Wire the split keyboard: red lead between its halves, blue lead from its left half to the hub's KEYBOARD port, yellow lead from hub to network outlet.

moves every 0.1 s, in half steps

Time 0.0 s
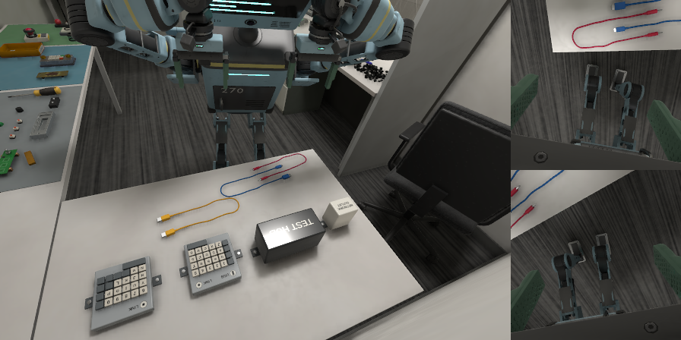C546 R467582407499600500400499490110e396551424 L543581416500600501401500490110e610553446

hold
B502499504
B506495515
B513490530
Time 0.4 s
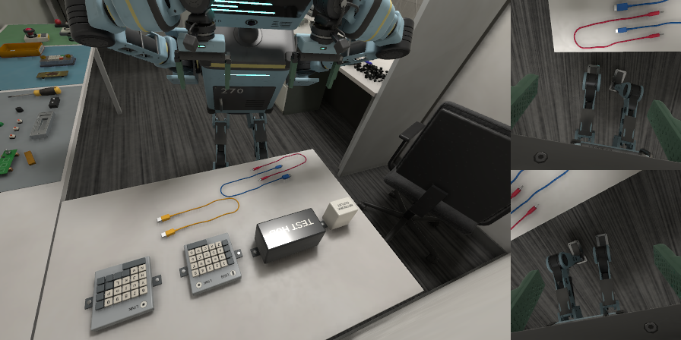C546 R469582405499600500401499487110e397551421 L545581416500600501401500487110e610553447

B519486545
B525482556
B529479565
B531478571
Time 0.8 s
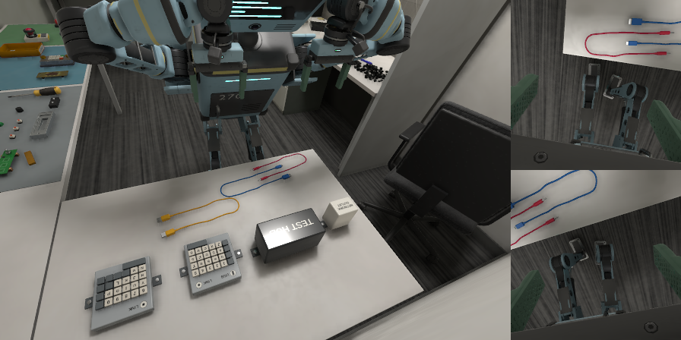C546 R482582390499600500405499470110e406551396 L554581414500600501405500470110e613553456

B532478574
B531478572
B529479568
B526482560
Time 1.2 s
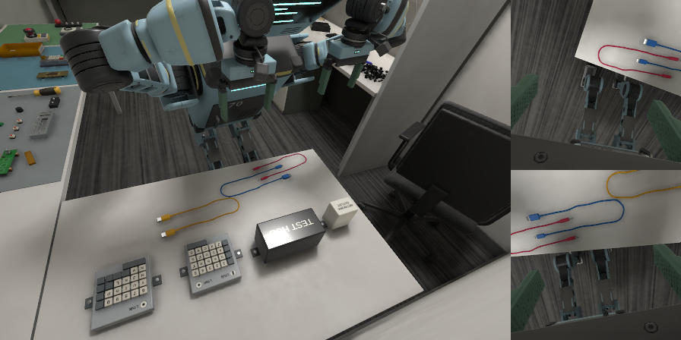C546 R500582376499600500413499451110e426551365 L566581415500600501413500451110e615553468

B522485550
B516489537
B509493522
hold
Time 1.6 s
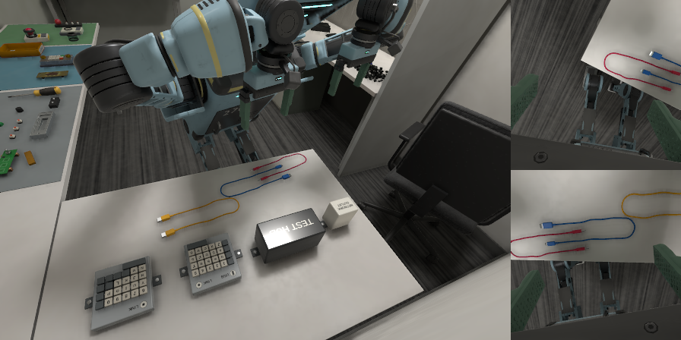C546 R510582371499600500418499443110e439551351 L572581416499600501418500443110e615553475

hold
hold
hold
hold
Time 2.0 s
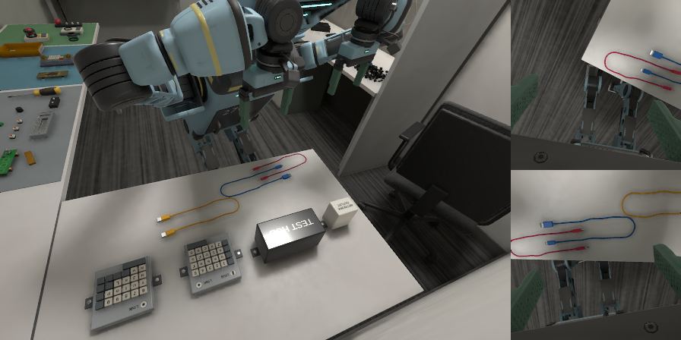C546 R509582371499600500418499443110e439551351 L572581416499600501418500443110e615553475

hold
hold
R499508504500496502500 L508500501
R501520508497488506491 L518500502
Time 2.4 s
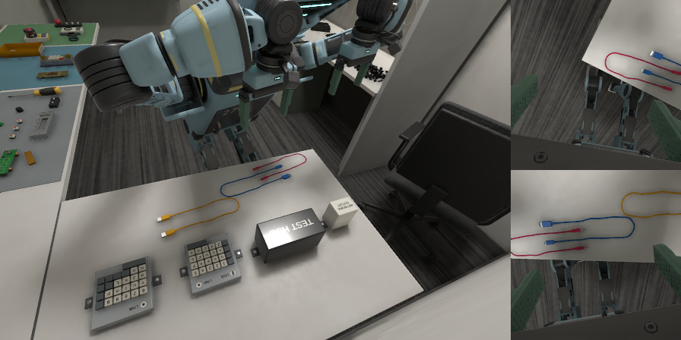C546 R509583372498600500419499441110e439551351 L573581416500600501418500443110e615553475

R504536517496478514500 L532500504
R503552523496470518483 L544500504
R504568531497462524500e549516494 L552500505
R504578535496454528491e563516498 L550500506
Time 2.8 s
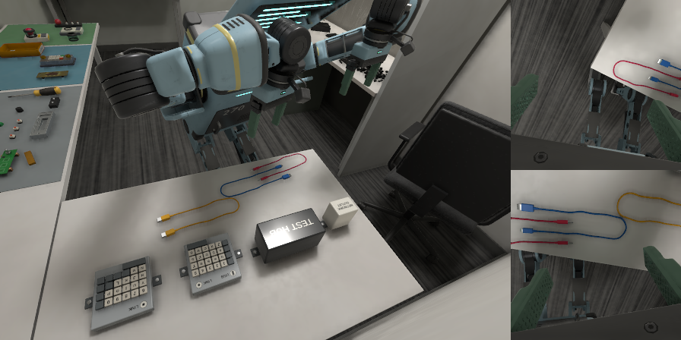C546 R510596377484599495437486423085e447553350 L582581417499600501418500443110e617556479

R505582537498452530500e571522499 L538500505
R503584537502452533491e578530502 L524500503
R503586539504452533500e582534507
R505586539506454533490e582520519
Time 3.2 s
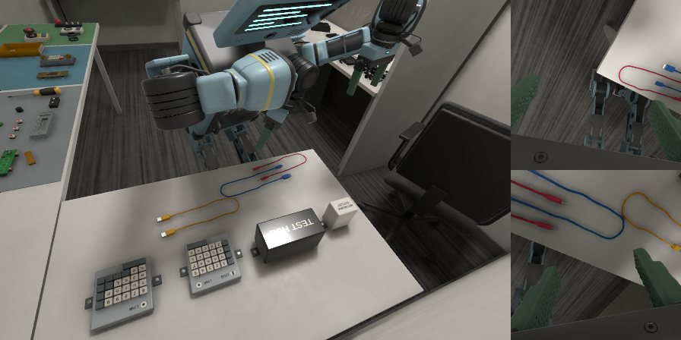C546 R511614385464592487473477406066e464559350 L586581417499600501418500443110e619558481

R505584539510454536500e583510529 L500500500
R505582539511456536491e586514535
R503584539513458536500e586524537
R503584537516460534493e584536539
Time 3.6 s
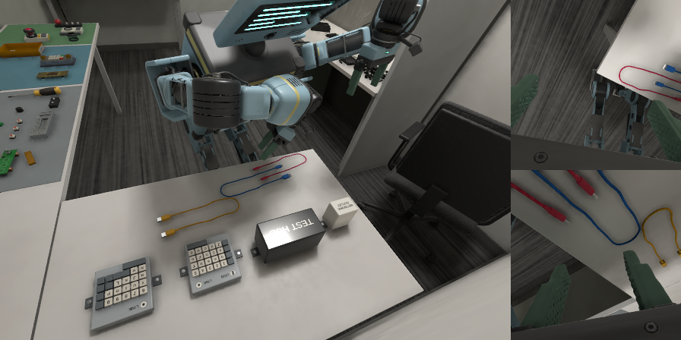C546 R512632394445581481511484402048e482563357 L587581417499600501418500443110e619558481

R502580533516464532500e574550534
R500574528514468530496e565564529
R497562520511476522500e548558522
R496548514508486515500
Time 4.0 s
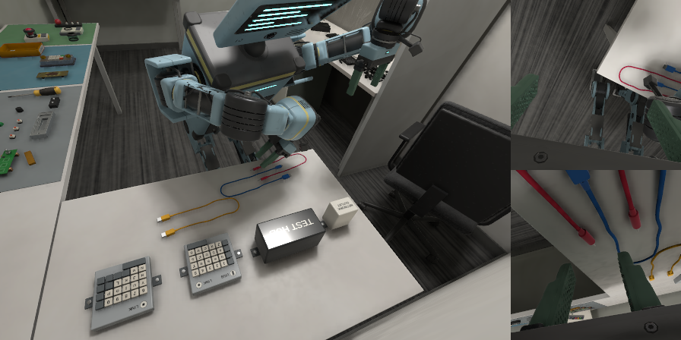C546 R512647399435572476533498406044e496575363 L587581417500600501418500443110e619558481

R495532505505494507500
R496518501502498502500
hold
hold
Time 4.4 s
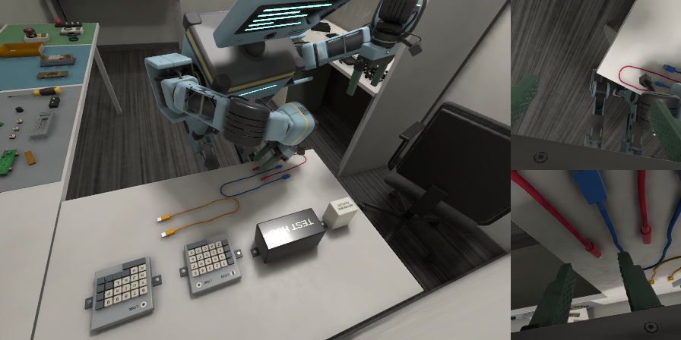C546 R511650400433570476534500406044e498579363 L586581417500600501418500443110e619558481

hold
R500498500500494500479
R500498500500486500500
R502498502500480498500
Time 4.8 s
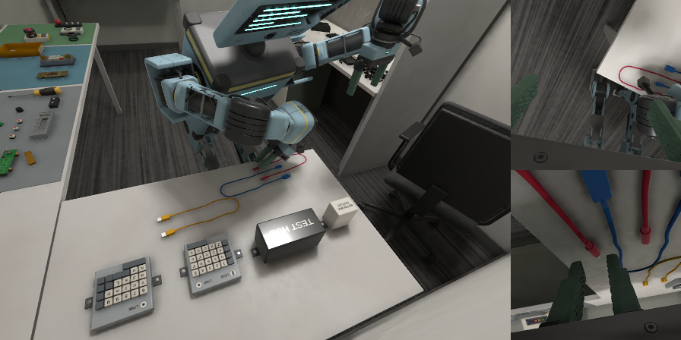C546 R511650400435571471541500409023e498579364 L586581417499600501418500443110e619558481

R500500502500476498500
R496508499500482500500
R494516497500490500500
R494520497500496500500
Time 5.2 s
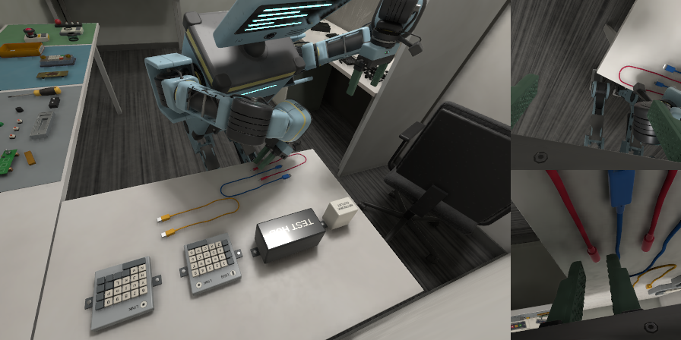C546 R510652399439571464551500414023e500579365 L587581417499600501418500443110e619558481

R494518497e504502502
R496514498e502502502
hold
R500504500
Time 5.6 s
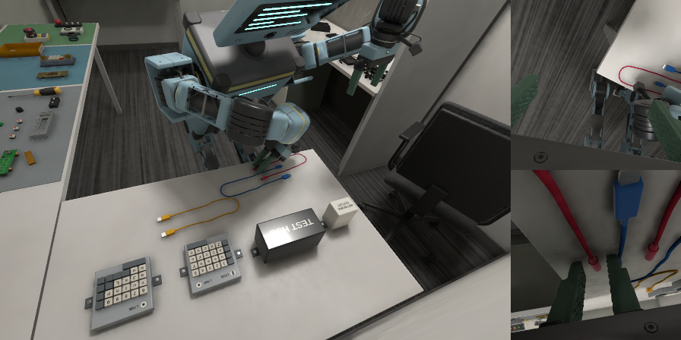C546 R510654399439571464551500414023e500580365 L586581417499600501418500443110e619557481

hold
R500502500500500500477
hold
hold
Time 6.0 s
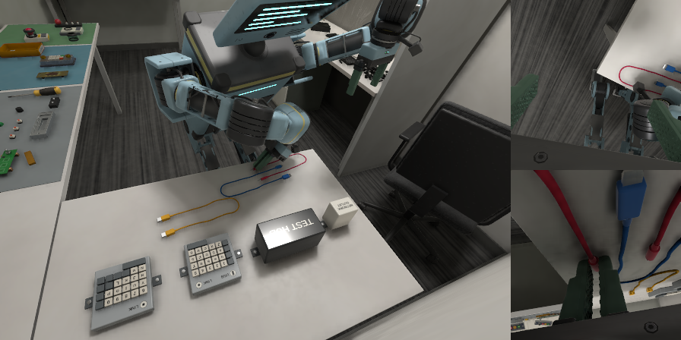C546 R510654399439571464551500414007e500580365 L586581418499600501418500443110e619557481

hold
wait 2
R500496498
R498488498
R495476493496504498500
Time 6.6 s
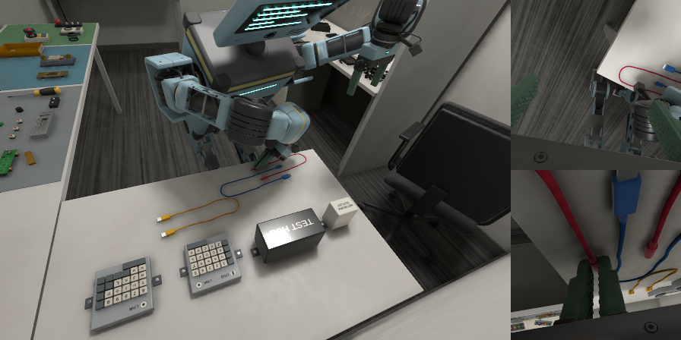C546 R510653399439571464551500414007e500579365 L587581417499600501418500443110e619557481

R488468484491508493500
R478464469484512486500e471430494
R467464455475520479500e460416495
R457466440467528474500e442422482
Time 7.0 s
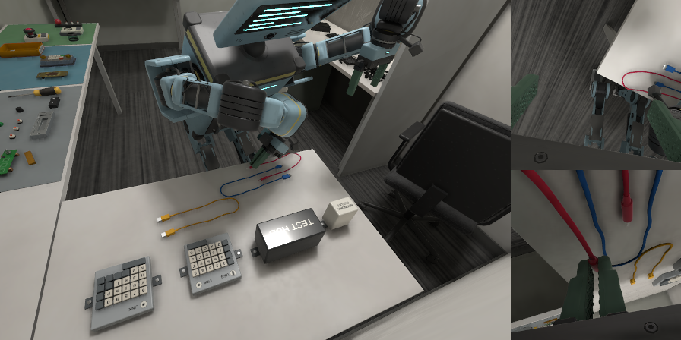C546 R505646393443572461542484410007e493567363 L587581417499600501418500443110e619558481

R449472429464530467500e425440468
R448476423464532465500e416458461
R450480421464534463500
R452482419464534463500
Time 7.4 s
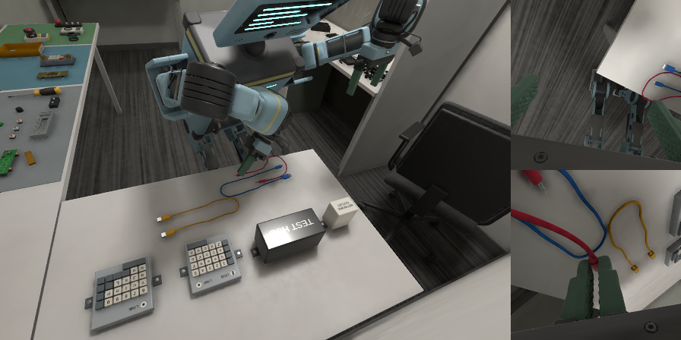C546 R494641377451574454512453412007e476557356 L586581417499600501418500443110e619557481

R452482419467532461500e401480469
R454484417469532462500e390504460
R455486415469534460500e382520460
R457488414471534458500e379520472
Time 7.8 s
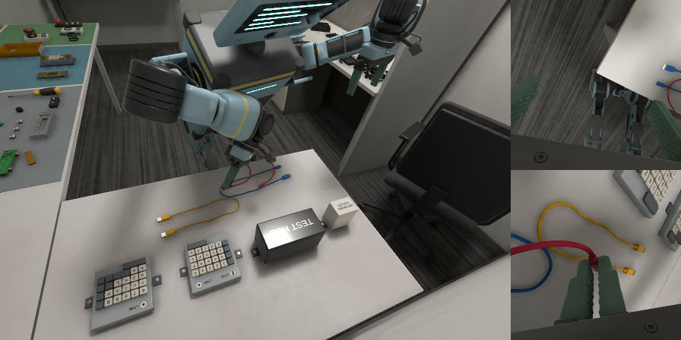C546 R483637359461575447475436428007e452556349 L586581417499600501418500443110e619558481

R461488414471534458500e376534476
R465490415473534456500e379544484
R467492411475532456500e380554492
R472492408476532454500e385558501
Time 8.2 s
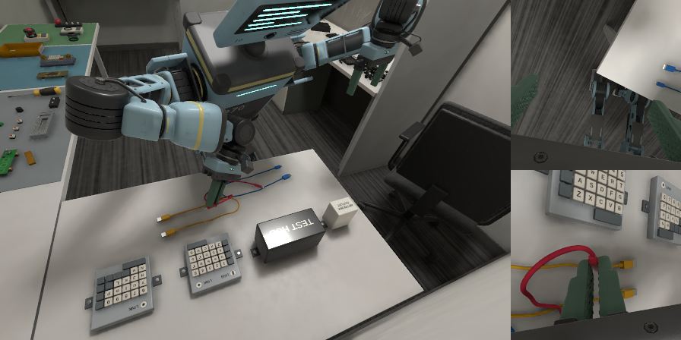C546 R475635341471575440439438451007e426565346 L586581417499600501418500443110e619558481

R476494408478532455500e396566507
R482496405480532453500
R488496404480534451500
R496498403482532449500
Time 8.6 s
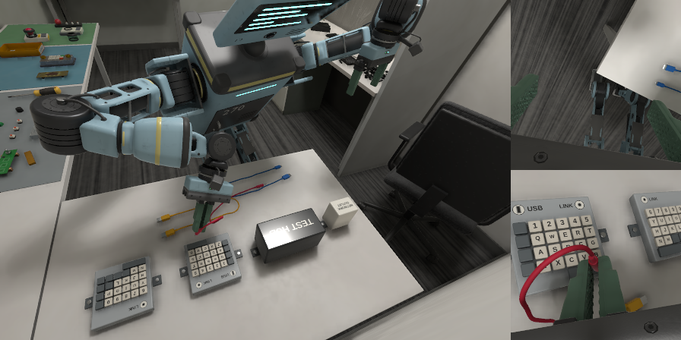C546 R471634321481573435411459479007e406576349 L586581417499600501418500443110e619557481

R504502406484530450500
R511506413486528454500
R518512424489526458500
R517518444492518469500
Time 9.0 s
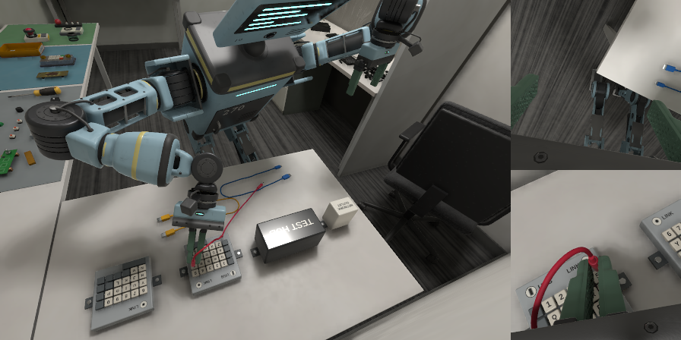C546 R472636302490571430401490504007e402582350 L586581417499600501418500443110e619557481

R515522464495510479500
R511520481497504490500
R505514493501502496500
R502508500
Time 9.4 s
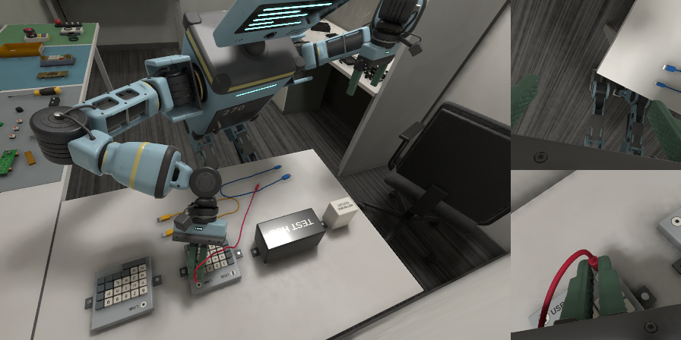C546 R473640297493570429400500509007e403584349 L587581417500600501418500443110e619557481

R502504502
hold
hold
hold
R500504500
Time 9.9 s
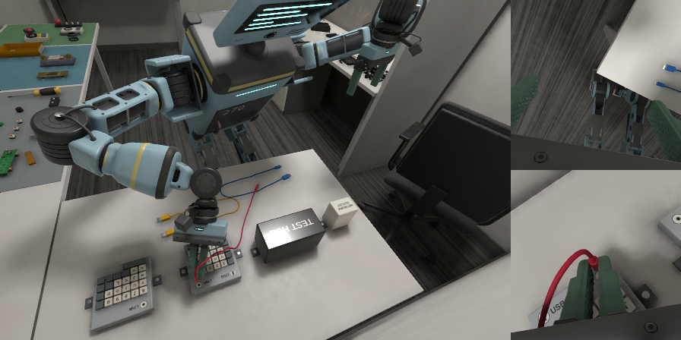C546 R474640297494570429400500509007e403584349 L587581417500600501418500443110e619557481

R502510500
R502518498498500498500
R502520498e504500499
R500520500
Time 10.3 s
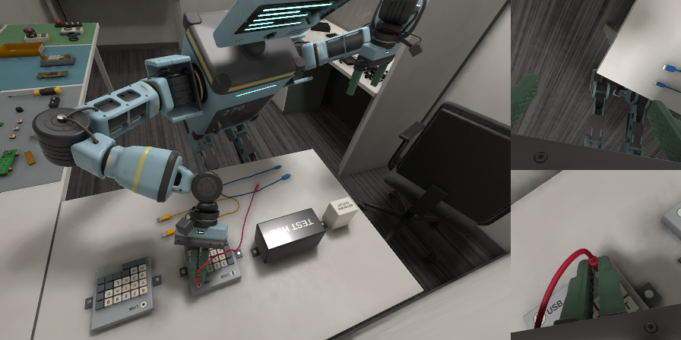C546 R474644297494570428400501509007e404584348 L587581417500600501418500443110e619558481

R500516500
R500514500
R500510500502500500500
R500512500
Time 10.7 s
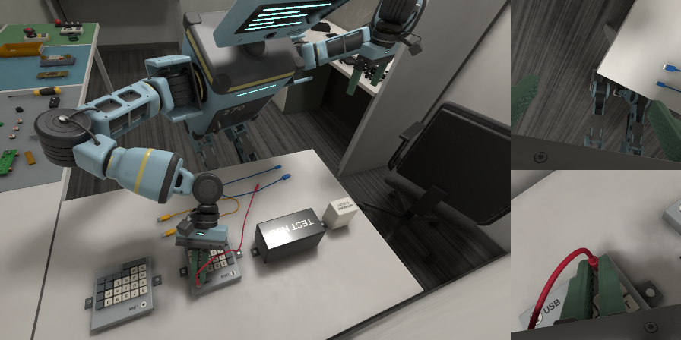C546 R474646297494570428400501509007e404585348 L586581418500600501418500443110e619558481

R500514498
hold
hold
R500506498
R500498498502498500500
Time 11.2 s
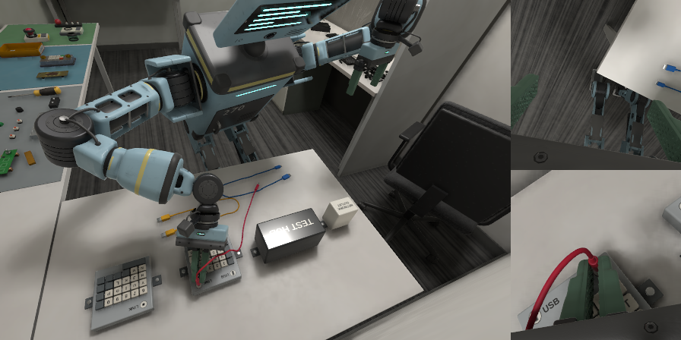C546 R474646297494570429400500509007e404585348 L587581417499600501418500443110e619558481

R500494498
R500494500
R500502502
R500508502
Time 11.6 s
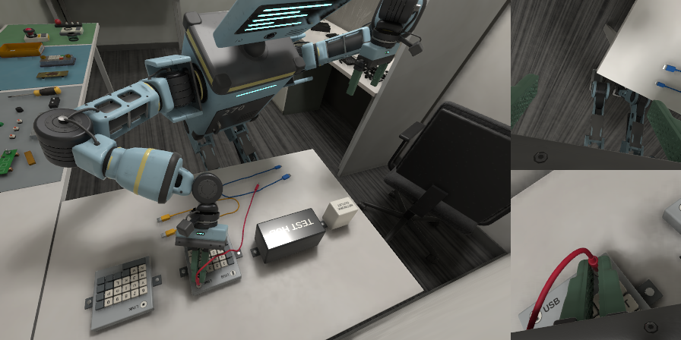C546 R474646297494570429400501508007e404585348 L587581417499600501418500443110e619558481

R500510500
R500510500
hold
hold
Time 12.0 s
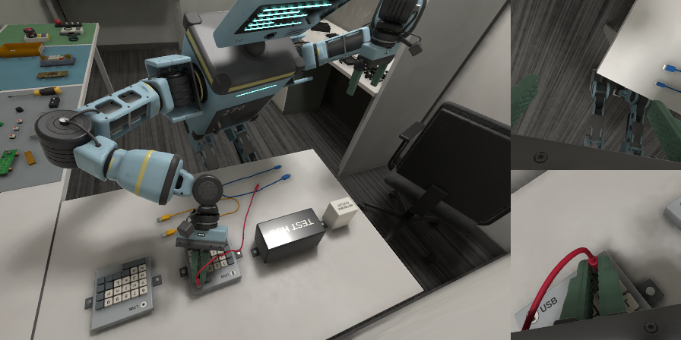C546 R474647297494570429400501508007e404586348 L586581417500600501418500443110e619558481

hold
R500506500504500501500
R500512500
R500518500506500499500
R500524500508500499500
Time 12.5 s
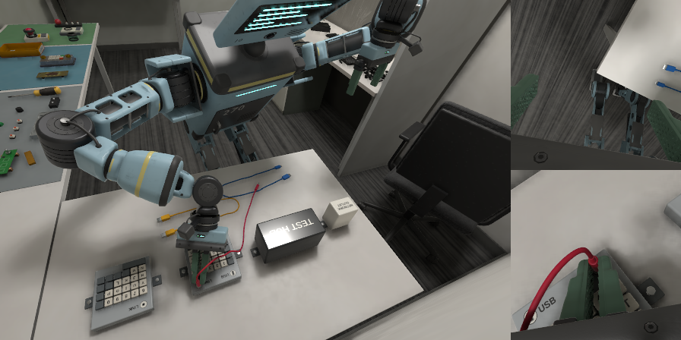C546 R474649297494571430400501508007e404586348 L587581418500600501418500443110e619558481

R500522500
R500526500508500499500
R500528500
hold
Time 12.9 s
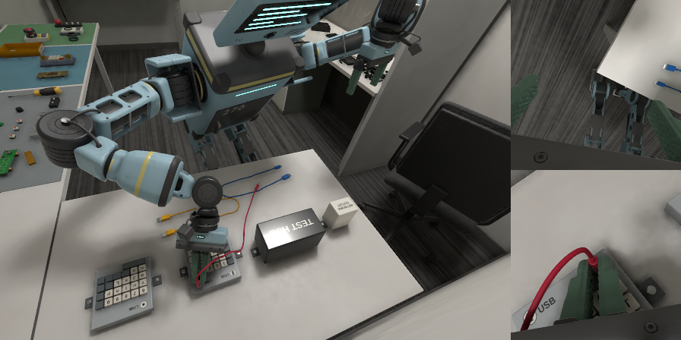C546 R474649297494571430400501509007e405586348 L586581418500600500418500443110e619558481

hold
R500520500
R500514500506500501500
R500506500504500501500
R500500500502498498500
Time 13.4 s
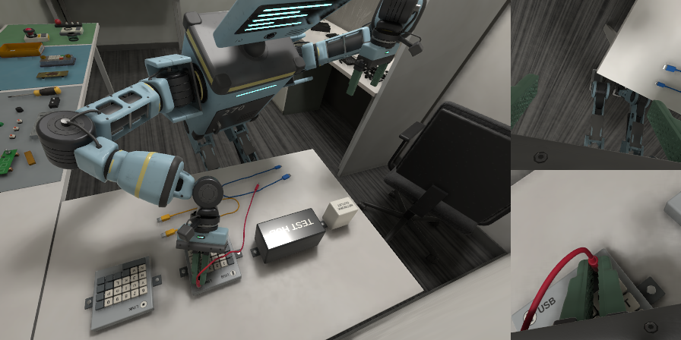C546 R474649297494572431400500509007e405586348 L587581417499600501418500443110e619558481

hold
R502498500500500500500
hold
hold
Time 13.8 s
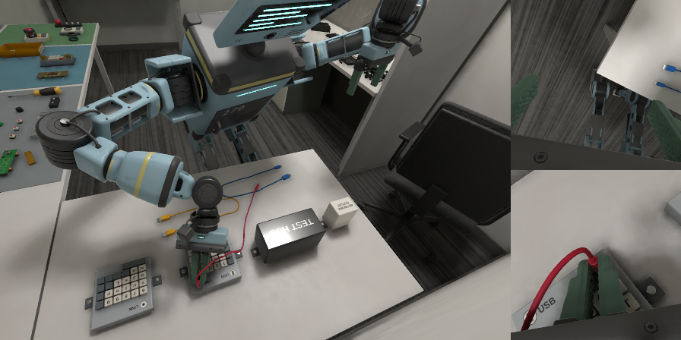C546 R474649297494572431400500509007e405586348 L586581417500600501418500443110e619558481

hold
hold
R500498500500500500520
hold
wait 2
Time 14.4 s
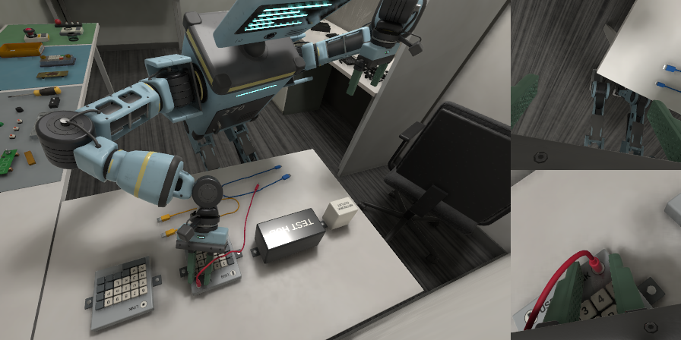C546 R474648297494572431400500509027e405586348 L587581417500600501418500443110e619558481

hold
hold
R500500502
R501496506
R502486514
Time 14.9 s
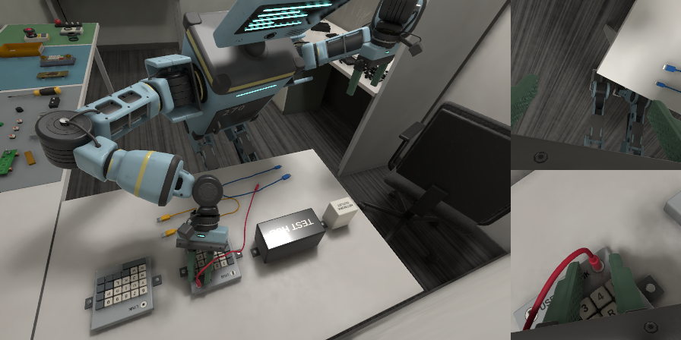C546 R474648298494572431400500509027e404586348 L586581417499600501418500443110e619558481

R501478522
R502468531502500498500
R503460537506500497500e493482507
R510448544517500496503e493470507
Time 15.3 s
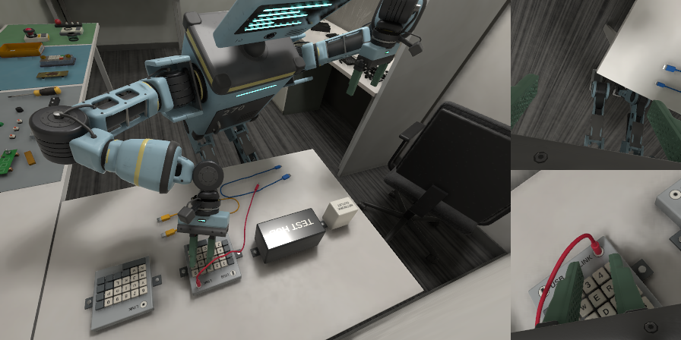C546 R475640305495575434400502509028e403583349 L586581417499600501418500443110e619558481

R518440551527500493500
R526436562538502489500
R535440575548504486500
R545450589556504485504
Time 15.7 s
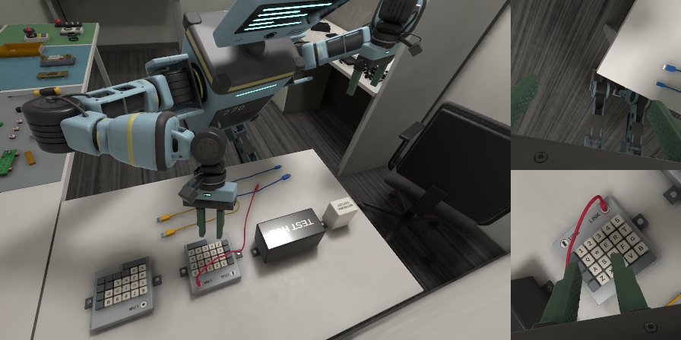C546 R481627319502591459401508512034e403577350 L586581417499600501418500443110e619557481

R550466599558504485500
R553482604560504486500e534484490
R555496608560504488500e534490488
R555510608560506490505e532502486
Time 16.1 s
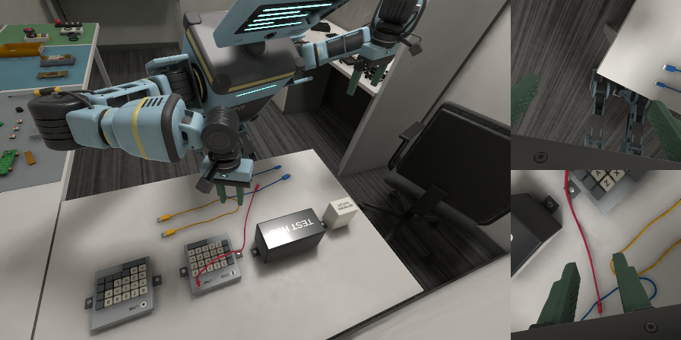C546 R493624341511599500402511519039e409574348 L586581417500600501418500443110e619558481

R555524608562506490500e532514484
R553538604564504490500
R550550595562504492500
R545566587559504494504
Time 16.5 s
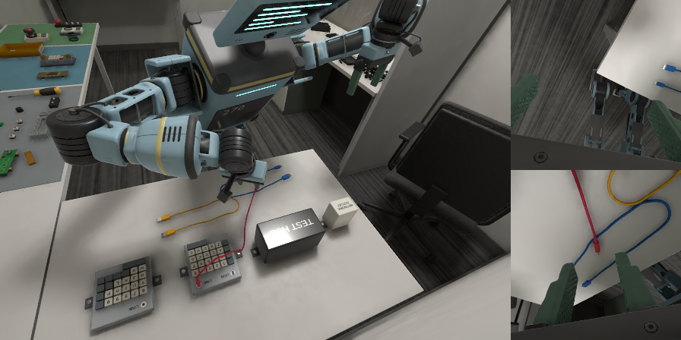C546 R504632363518589542404507527043e416579344 L586581417500600501418500443110e619557481

R539576574555504495500
R529576554545504496500e530558488
R519566537533502498500e519546492
R511548524520502499500e515534496
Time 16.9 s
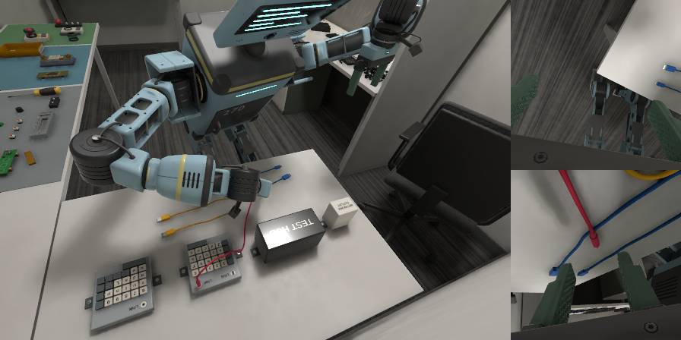C546 R510647373521572566404501530043e422591341 L587581417500600501418500443110e619558481

R506530513
R501516506
R500504502500500500500
R500500500
hold
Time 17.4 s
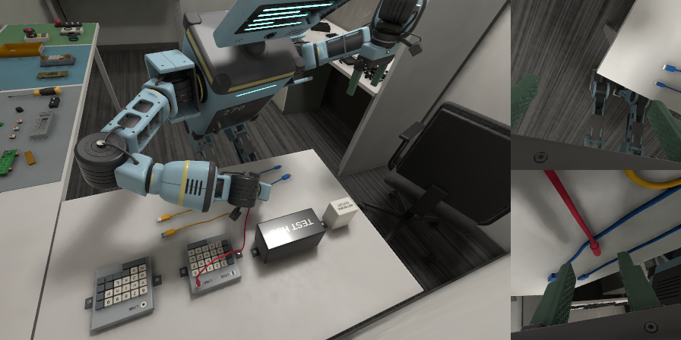C546 R510649375521571567405500530043e423593341 L586581417500600501418500443110e619558481

hold
R498506514500502500481
R497512524500506500500
R497516520
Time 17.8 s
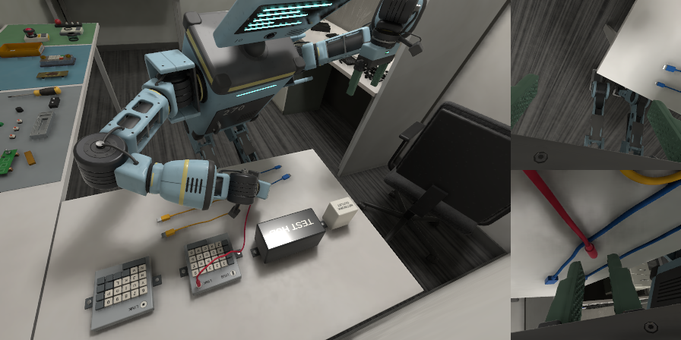C546 R510651378523571567405500533024e422594341 L587581417499600501418500443110e619558481

R499514510
R498510504
R494506503
R489502505
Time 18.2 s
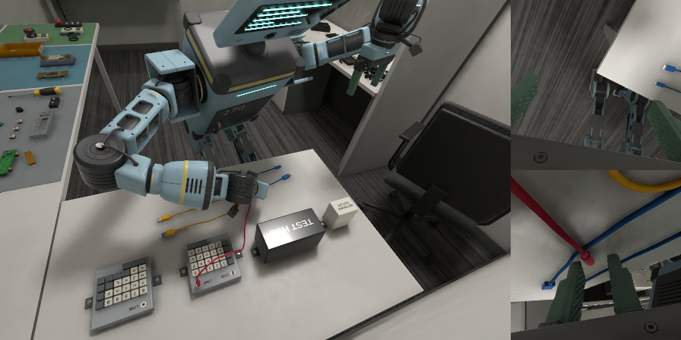C546 R509653379523571567406500533024e421595342 L587581417499600501418500443110e619558481

R485502506
R483502506
R483502504
R490502501
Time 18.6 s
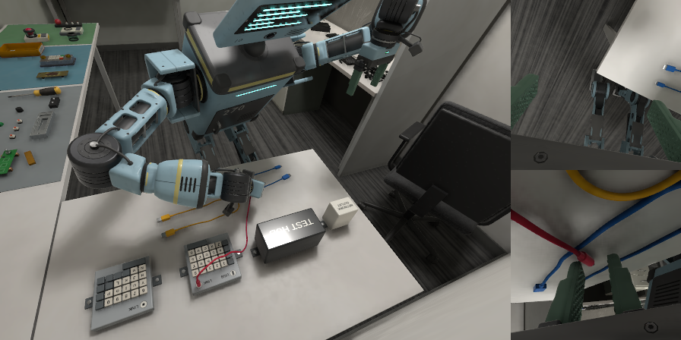C546 R505653380523571567406500533024e418595342 L586581417499600501418500443110e619558481

hold
hold
hold
R502500496500496500491
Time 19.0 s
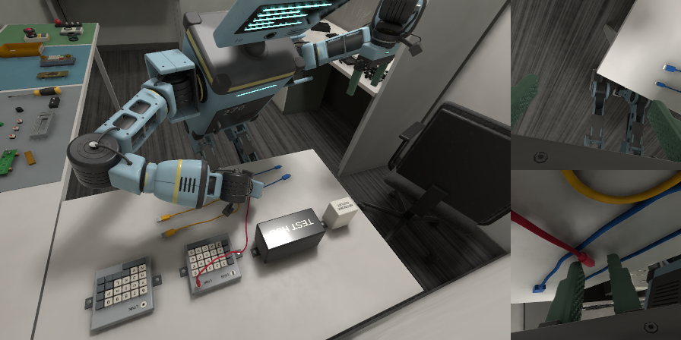C546 R505653380523571567405500533023e418595343 L587581417499600501418500443110e619558481

R505502493500490500500
R507504493500486500500
R507506493500484500500
hold
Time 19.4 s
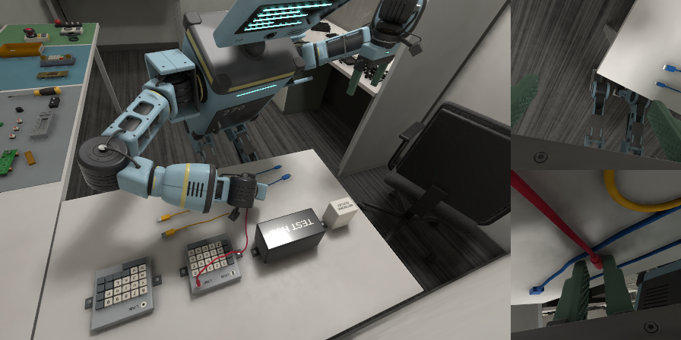C546 R507654378516571569403500523015e422596341 L587581417500600501418500443110e619558481

R500504498500496500500
hold
R500502498500500500485
hold
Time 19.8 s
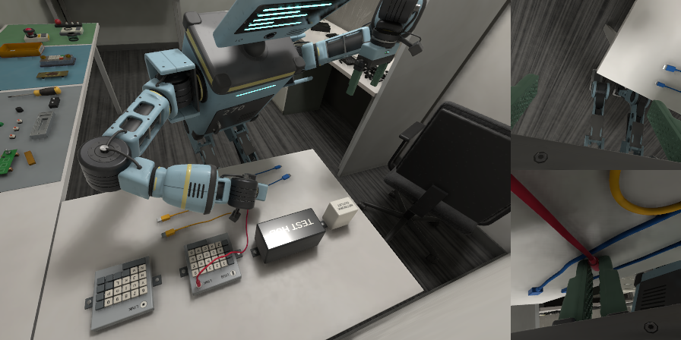C546 R507655378516571569402500522008e423596341 L586581417500600501418500443110e619558481

hold
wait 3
R502496500
R500488498
R495476493496500498500e494478501
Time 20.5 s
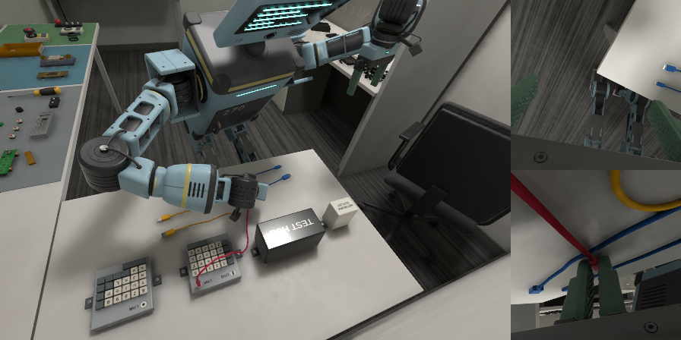C546 R507653378516571569403500522007e423596341 L587581417499600501418500443110e619558481

R488468484492498497500e481474504
R480464469485498494500
R470466454477498491500
R461472443471496490500
